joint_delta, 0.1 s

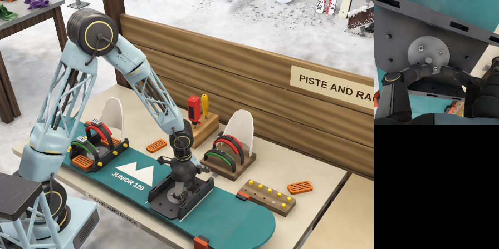R joints 24 30 -17 129 26 22 -59, 459 -302 64, 4 0 -100, 100 -6 4, 14, tips 0 -20 157, 30 124 157, 0 18 160, -30 124 157. Torso joints 545. Base. Camera -652 -810 1239, 75 33 -58, 36 -93 -6

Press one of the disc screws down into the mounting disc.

R504504505500504494497500t500500501i500500500m500500500r500500500 B500500500
